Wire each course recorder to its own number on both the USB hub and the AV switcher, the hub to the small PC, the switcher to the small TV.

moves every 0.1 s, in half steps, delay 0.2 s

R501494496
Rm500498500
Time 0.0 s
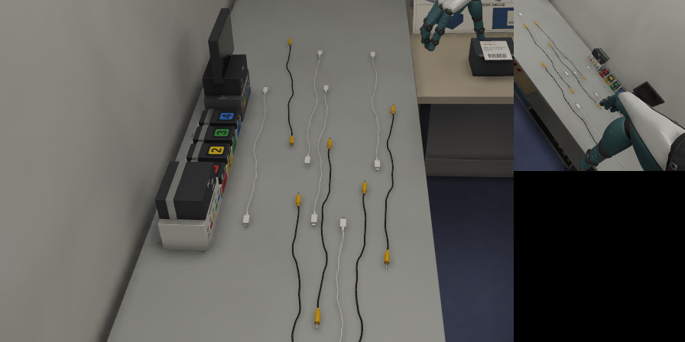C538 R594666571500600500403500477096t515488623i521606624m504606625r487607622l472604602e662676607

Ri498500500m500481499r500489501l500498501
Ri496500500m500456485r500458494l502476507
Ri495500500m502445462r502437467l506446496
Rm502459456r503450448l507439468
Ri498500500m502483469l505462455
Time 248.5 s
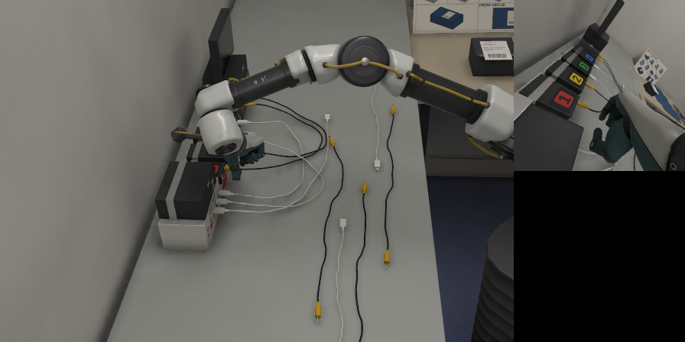C538 R474720546505600506530493595007t518531606i518563608m507544574r490540566l479539559e540649533

B494478424
B494479429
B495480434
R503496497 B496484445
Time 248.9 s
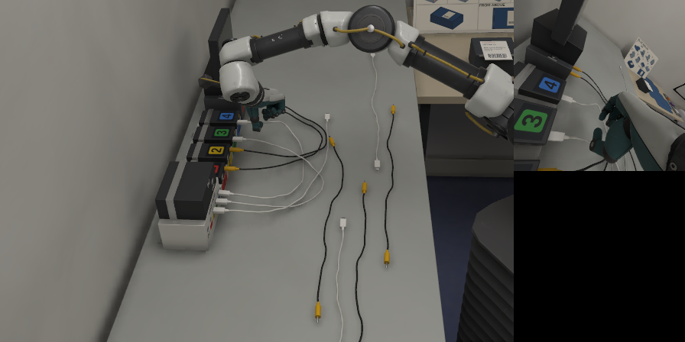C538 R492720596506600504551493586007t518531606i518563608m507544574r490540566l479539559e551649565

B497488458
B498492473
hold
hold
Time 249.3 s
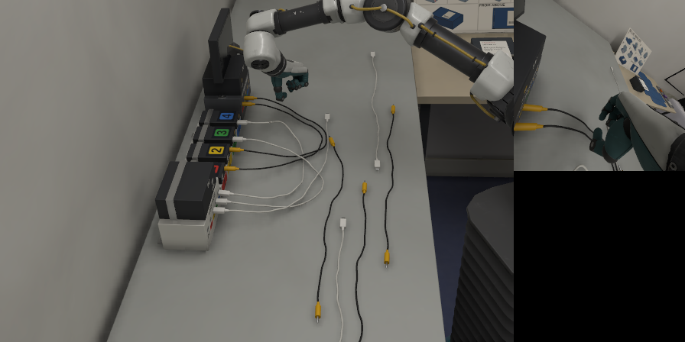C538 R503720616507600504560493580007t518531606i518563608m507544574r490540566l479539559e560649582

hold
hold
hold
hold
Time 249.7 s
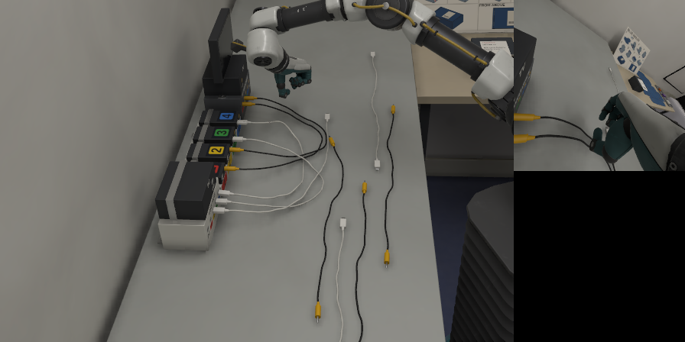C538 R503720616507600504560493580007t518531606i518563608m507544574r490540566l479539559e560649582

hold
hold
hold
R513498492499514502500t500499500i500501500
R523502486499530502500
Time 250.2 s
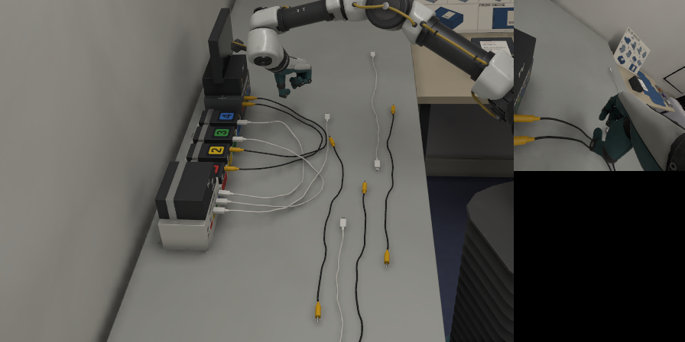C538 R503720617507600504560493580007t518531606i518563608m507544574r490540566l479539559e560649582

R536508480499546504500
R542512476501554504500
R547514473501560504500
R547514473501560504500
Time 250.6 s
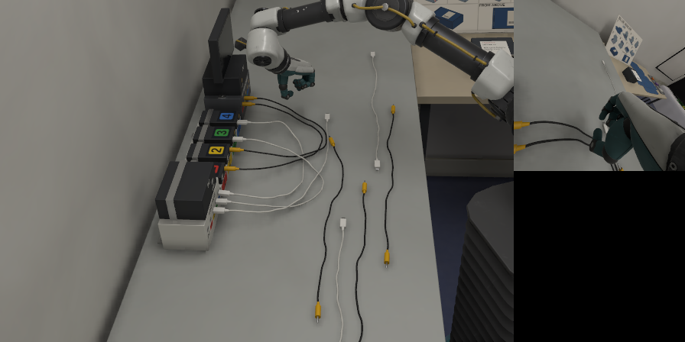C538 R508722614505600502576495564008t517530606i518564608m506544574r490540566l479539559e561650584

R547516473501562504500
R547518473501562504500
R547520473501562504500
R545524472501558504500
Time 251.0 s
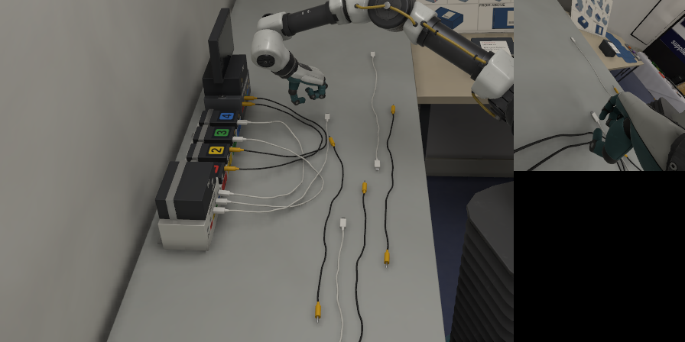C538 R516725609503600502596497527008t517530606i518564608m506544574r490540566l479539559e564652589

R537528476501548504500
R529530482501538503500
R516518488
R508504494500508500500
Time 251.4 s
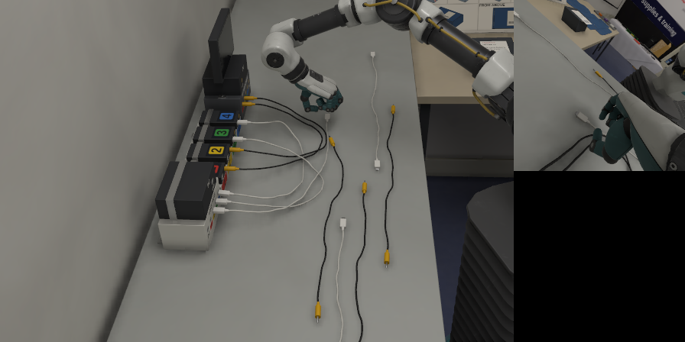C538 R524731604500600502600500491008t517530606i518564608m506544574r490540566l479539559e570655596

hold
hold
hold
R505512510500494500500
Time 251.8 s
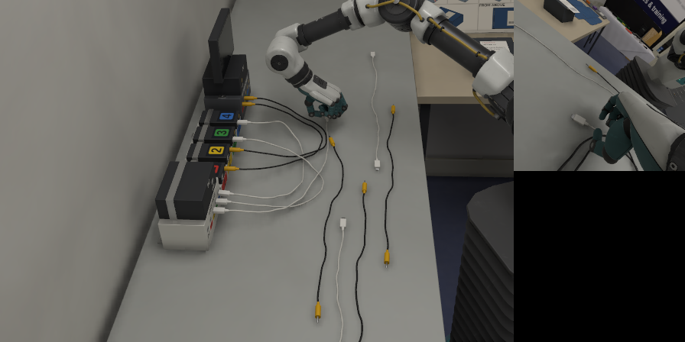C538 R525733603500600502599500484008t517530606i518564608m506544574r490540566l479539559e570656597

R507526517500490500500
R505536516500490500500
R503530509
R503518503
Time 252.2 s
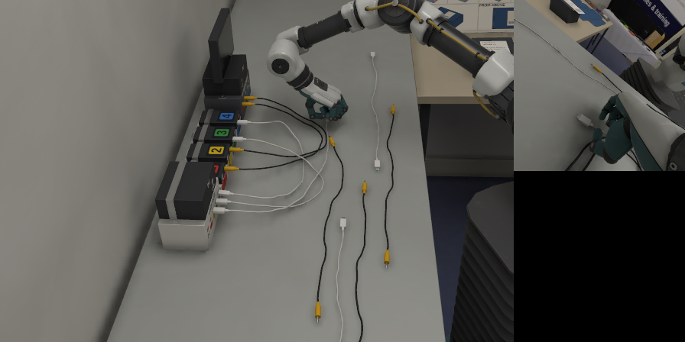C538 R525739606501600502599500490008t517530606i518564608m506544574r490540566l479539559e569658597

hold
hold
Rt500505500i500496500
hold
Ri500496500
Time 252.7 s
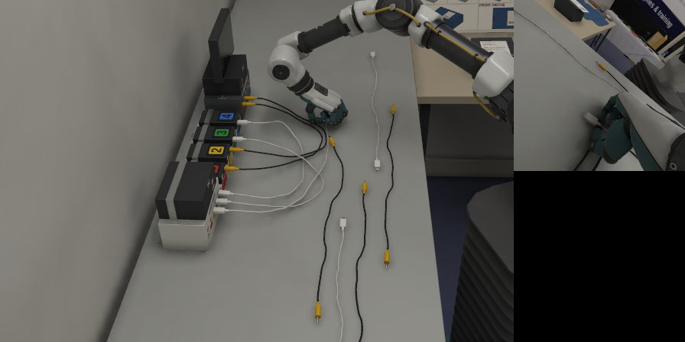C538 R525740606500600502599500490007t517531606i518563607m506544574r490540566l479539559e569659597

Ri500496501
Rt500502500i500496501
Rt500497500i500496500
Ri501495500
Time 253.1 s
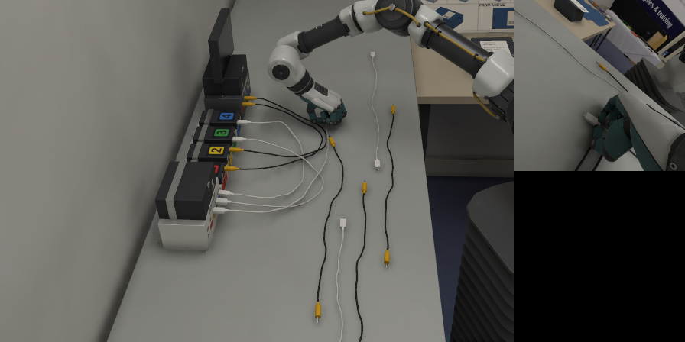C538 R525740606501600502599500490001t517535606i518558608m507544574r490540566l479539559e569659597

Ri501495500
hold
Ri500496500
Ri500496500
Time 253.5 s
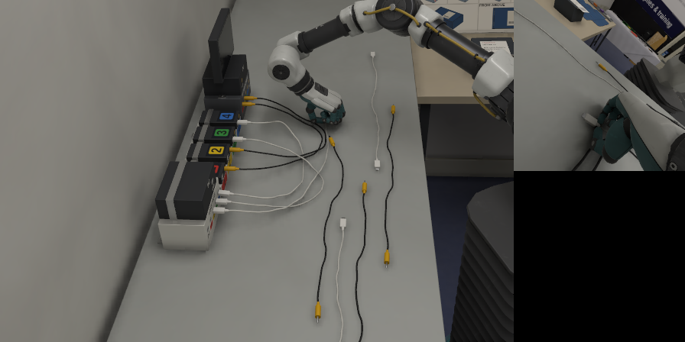C538 R525740606501600502599500490001t517532606i519552607m507544574r490540566l479539559e569659597

hold
Rt500503499i500499499
Rt501508497i501495497m500500498r500501498l500501498
Rt501510496i501494496m500500497r500500497l501500497
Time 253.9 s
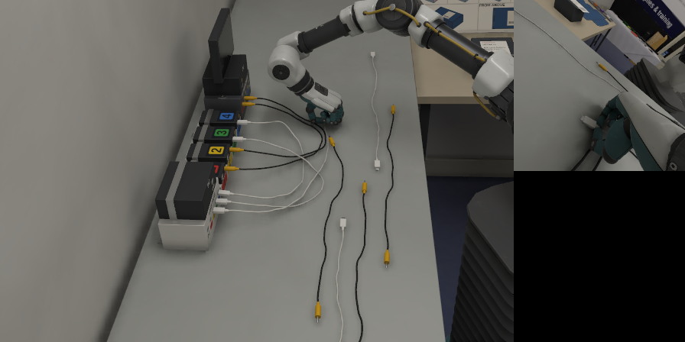C538 R525740606500600502599500490000t517532606i520549607m507544574r490540566l479539559e569659597

Rt501505498i501496498m500500497l501500497
Rt500504499m500500497r500500497l500501498
Rm500500497
Rl500501499
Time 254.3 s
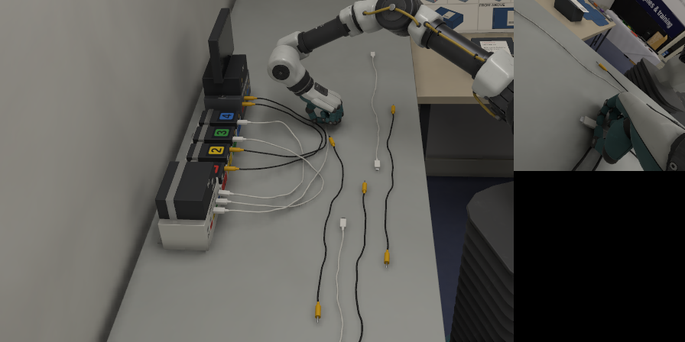C538 R525740606500600502599500490000t518535606i521549607m507544571r490540563l479539556e569659597

Rr500501499
hold
Rm500500501
R503492499m500500502r500500501l500500501
R503484499500498500500
R503470499499496502500t501504498r500500502l500499502
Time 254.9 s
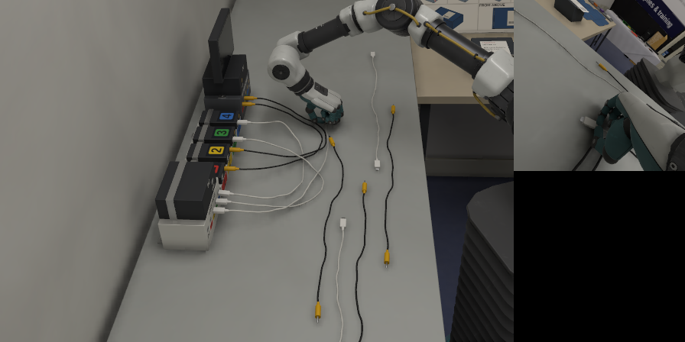C538 R525740606500600502599500490000t517535606i520550607m507544569r490541561l479540555e569659597

R501456498499492502500t501505498i500495497
R494440500499482504500t501506497i501494496r499500500l501500500
R487430500499472504500m500500499r499500498l500501499
R487436502498470506500t501507497i502493496m500500498l500501498
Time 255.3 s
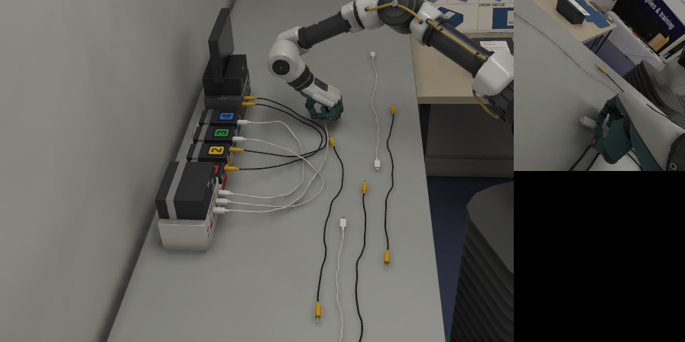C538 R525735606499600501600501494000t517535606i519550607m507544570r490541563l479539557e571656597

R491452501499474504500t501508496i502492495
R496472501499484502500
Rt501509495i502491494m500500499r500501499l501500499
hold
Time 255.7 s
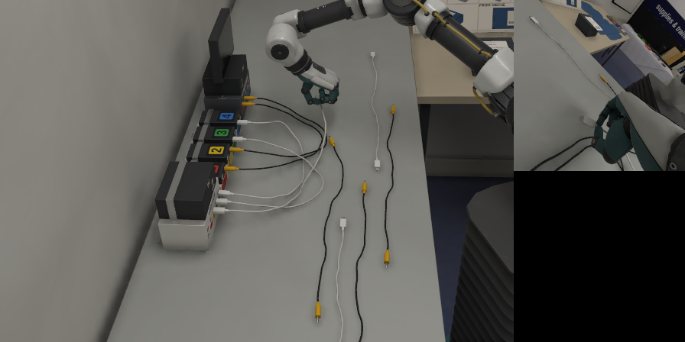C538 R522724607496600499599504513000t517535606i519549608m507544568r490541561l478540555e572651596

Rt501511495i502490493m500500498r500501498l500500499
hold
Rt501512494i502489492l500500499 B500500504
B500500517
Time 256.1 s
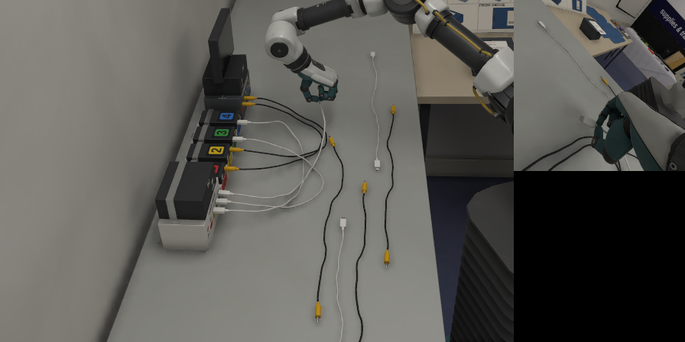C538 R521723607496600500599504514000t517535606i520549608m507544567r490542559l478540554e572651596

Rt502513493i503488491m500501499r500500499l501501499 B499500534
B499500551
Rt502514492i503487490m500501498r500501498l500501499 B499500562
B499501569
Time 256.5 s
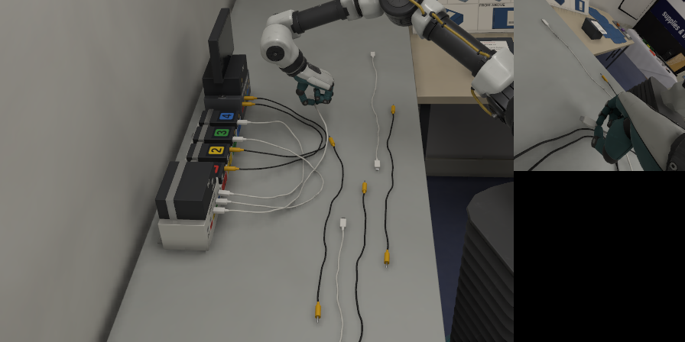C538 R513723596496600499597504522000t517535606i519549608m507545565r490542558l479541553e564650589

Rt502516491i503486489m500500498l500500499 B499501569
B499500564
B500500552
B500500537
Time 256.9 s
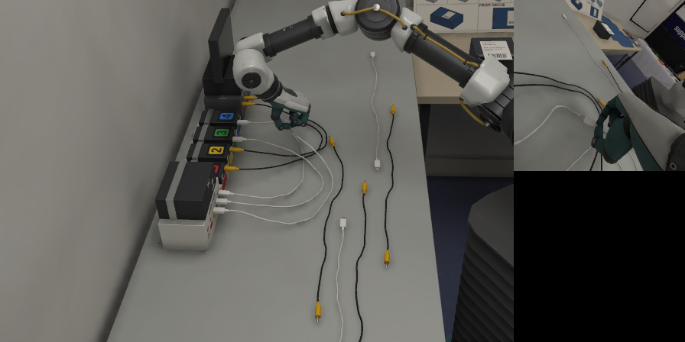C538 R497723568497600499592504540000t517536606i520549608m507545563r490543557l478541552e548650571

B500500518
hold
hold
hold
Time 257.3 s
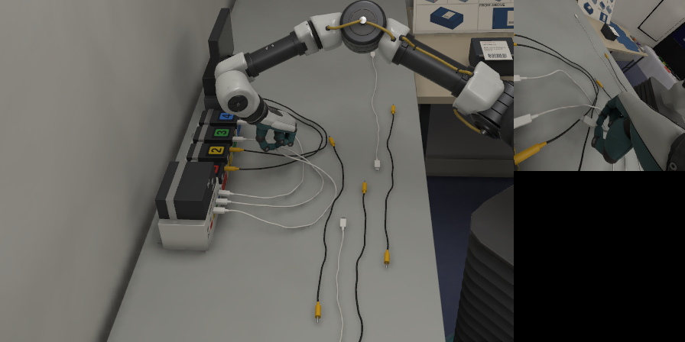C538 R492723558497600499588503546000t517536606i520549608m507545563r490543557l478541552e544651564

hold
R501498498500488500500
R499498497501474498500
R495500496499458497500
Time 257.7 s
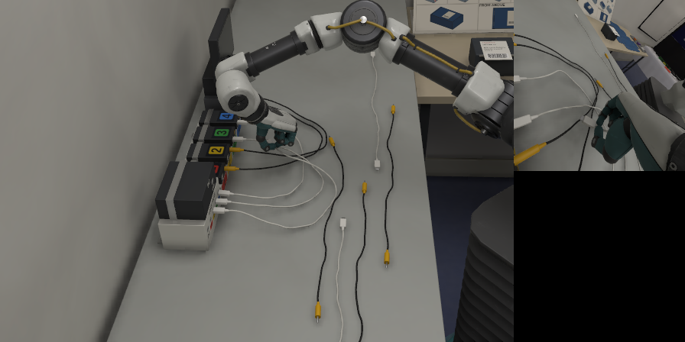C538 R492723558497600498588504547000t517536606i520549608m507545563r490543557l478541552e544650564

R491500495499450497500
R487502494499444497500
R485504495501442498500
R483504494501442496500
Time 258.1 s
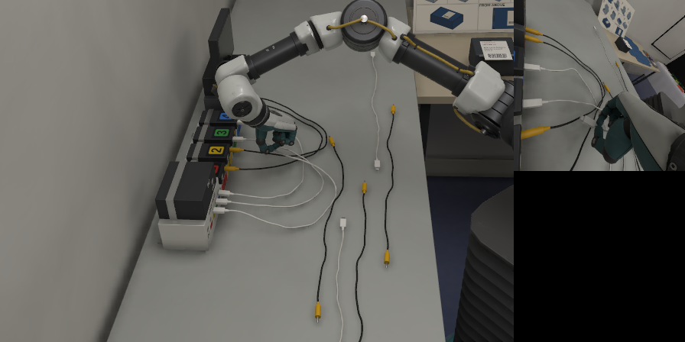C538 R490724558500600497568503574000t517536606i520549608m507545563r490543557l478541552e544648562

R480506496501444496500
R473508498501444496500
R467510498501446498500
R463512498501458498500
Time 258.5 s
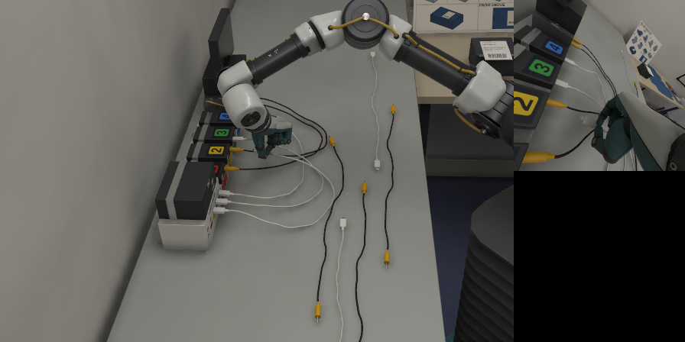C538 R486726557504600498534501594000t517536606i520549608m507545563r490543557l478541552e543646559

R462512500500470500500
R475508500r500500499l500500499
hold
R502496501
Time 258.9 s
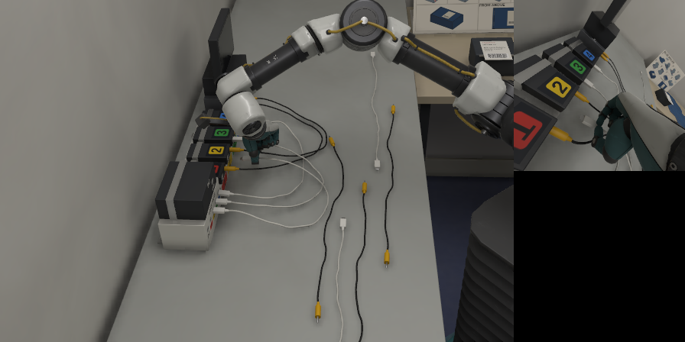C538 R479729557505600499513500599000t517536606i520549608m507545563r490543557l478541552e541647556

hold
R504496499500500500500
R503496499
hold
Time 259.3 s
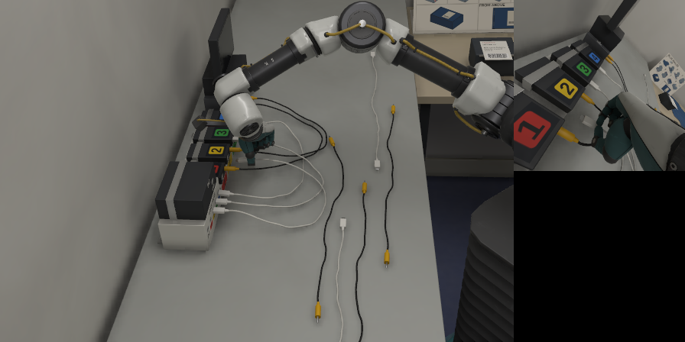C538 R478729557505600499512500599000t517536606i520549608m507545563r490543556l478541551e541647556

hold
hold
R496494505506506502500
R486494510510512503500
R484496510510514503500
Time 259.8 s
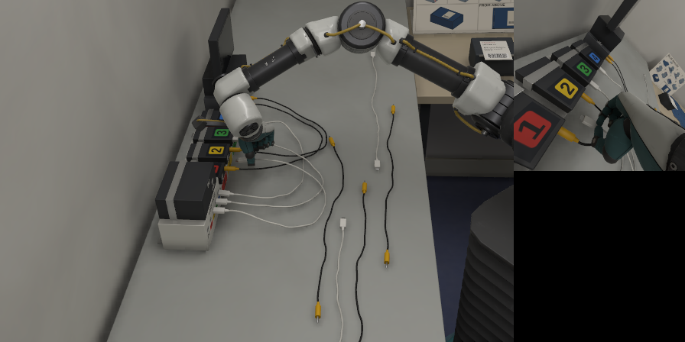C538 R478729557505600499512500599000t517536606i520549608m507545563r490543556l478541551e541647555

R487496506506510502500
R494494504504504501500
hold
hold
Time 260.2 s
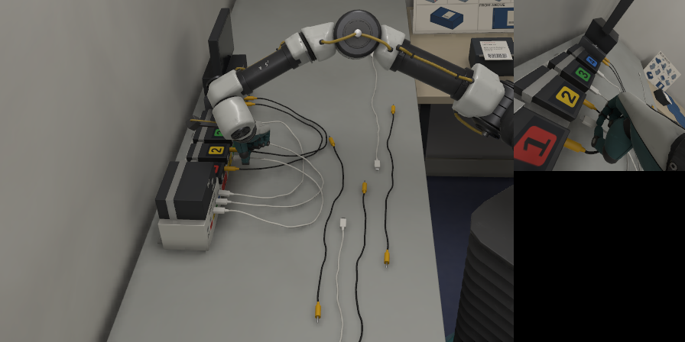C538 R474729559504600505520495598000t517536606i520549608m507545563r490543556l478541551e538649551

R504496499
hold
R503498499
R500498500
R498496499
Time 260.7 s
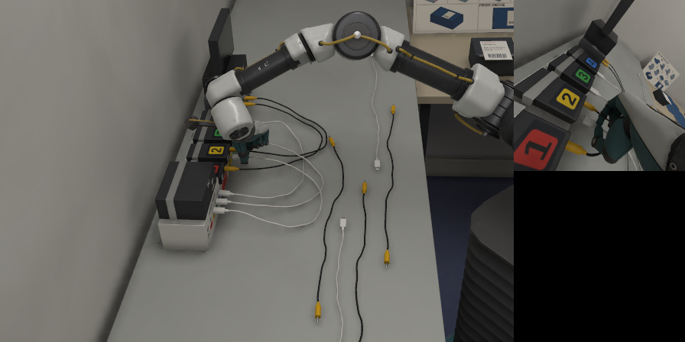C538 R474729559504600505520494598000t517536606i520549608m507545563r490543556l478541551e538649551

R498496499499502502500
R498496499
R497496501
hold
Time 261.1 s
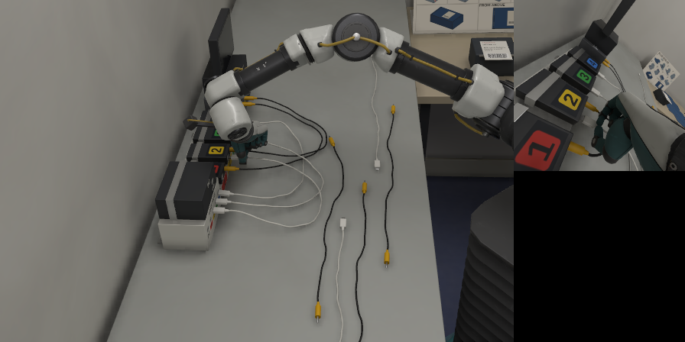C538 R473729559503600505521495598000t517536606i520549608m507545563r490543556l478541551e538650550

R498496499t502517490i503484488
R496496499t503520488i504482485
Rt504523485i505480482
Rt505525482i506477479
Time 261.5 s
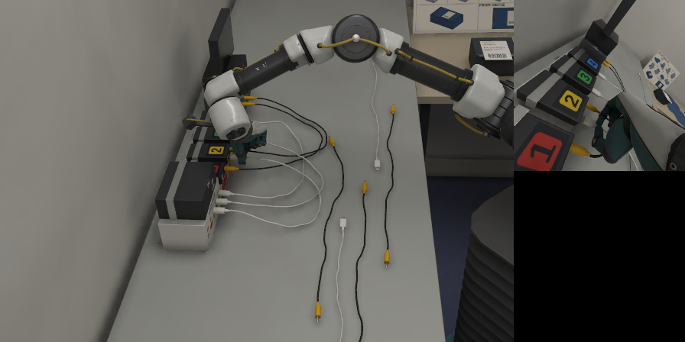C538 R473729559503600505521495598000t517536606i520550608m507545563r490543556l478541551e537650550

Rt505527479i507475475
Rt505530476i507474472
Rt506530476
R497494501
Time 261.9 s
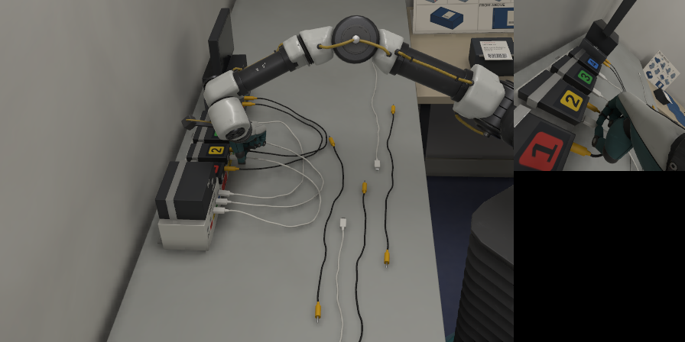C538 R473729559503600505521495598000t517537606i519550608m507545563r490543556l478541551e537650549

R493494502
R491494501
R489494501
R489494501
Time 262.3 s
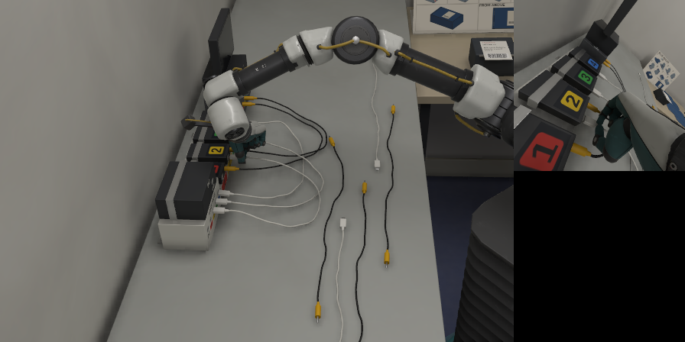C538 R472729560504600505521495598000t516538607i519551609m507545563r490543556l478541551e537651549

R487494500
hold
R487496500
R487496502
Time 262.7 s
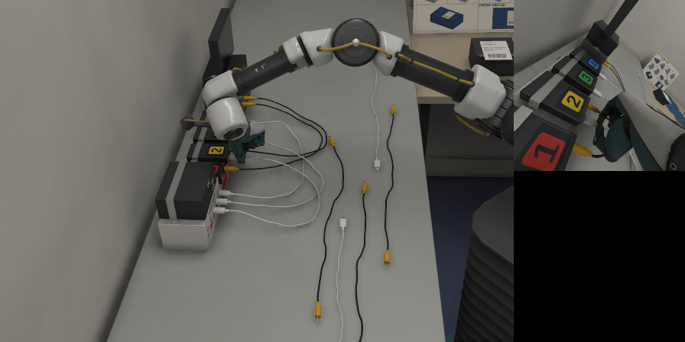C538 R472729559504600505521495598000t516539607i519551609m507545563r490543556l478541551e536651548

R485494501
hold
hold
hold
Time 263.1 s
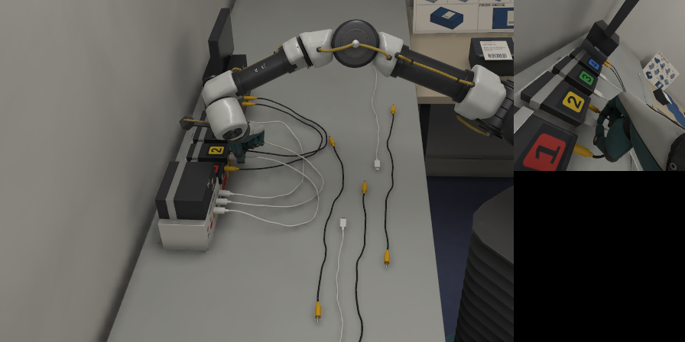C538 R471729560503600505521495598000t516539607i519552609m507545563r490543556l478541551e536652548

hold
R501496498
R498494499t507527477i508472472
R501494498t505521485i505479481m500499502r500499502l501500501
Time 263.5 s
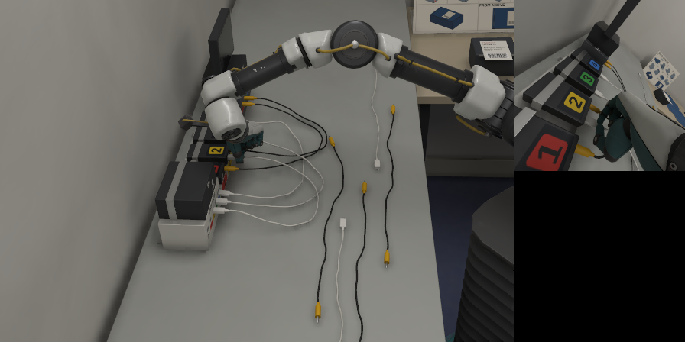C538 R471729559503600505521495598000t516539607i519552609m507545563r490543556l478541551e536651548

R503494499t503507494i501496493m500499504r500499504l501498506
R504494499t502494501i499509499m499499509r500498508l501498505
R504494499t502491502i499511500m499500506l501498506
Rt502490503i499511501m500500503r500499505
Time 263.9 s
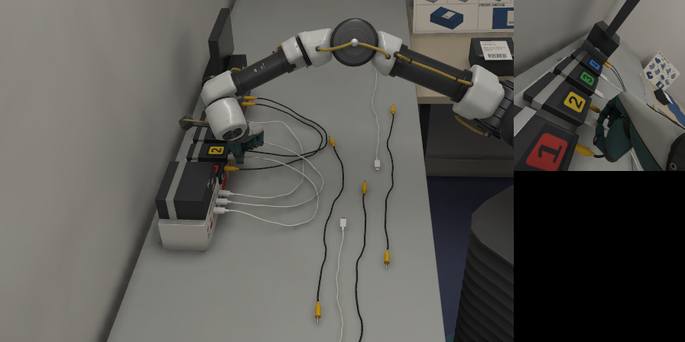C538 R471729559503600505521495598000t517537606i519556607m506543570r490541562l479539556e536651548

R506494500t501492500i499505500m500500502l500500502
R508494501t500498499i500501500m500500502r500500502l500500501
R509492499t500502499i500499500m500500503l500500501
R507484498
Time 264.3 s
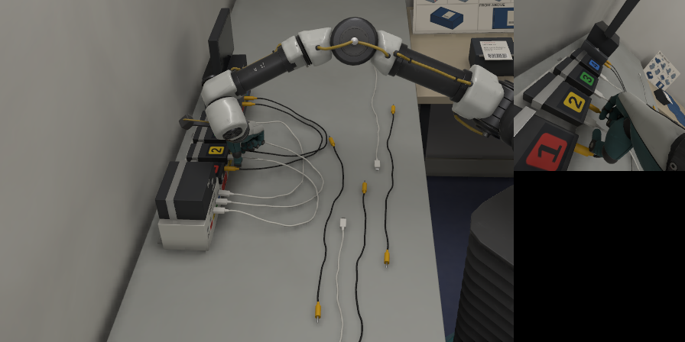C538 R471729559503600505521495598010t518528607i518564608m506543572r490540566l479539559e537650549

R509474499
R520458498
R530448497
R524458497
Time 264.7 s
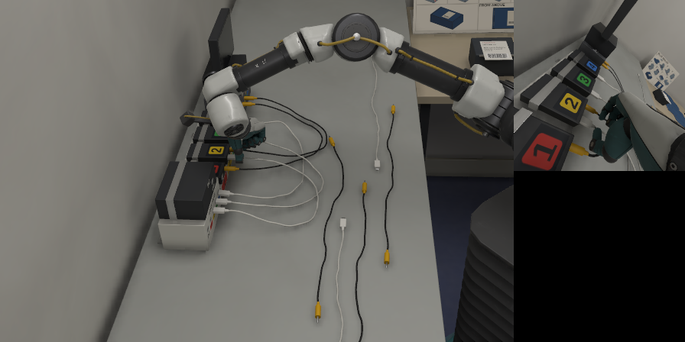C538 R473725559503600505521495598007t518531607i518563608m506543574r490540566l479539559e539648551

R513480500
hold
hold
hold
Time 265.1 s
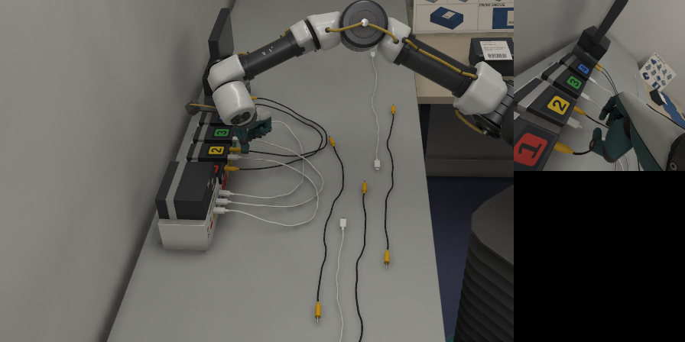C538 R476720559503600505521495598007t518531607i518563608m506543574r490540566l479539559e541645553

R524488491501510504500
R545484483501522509500
R567484475502536513500
R574494471503546516500
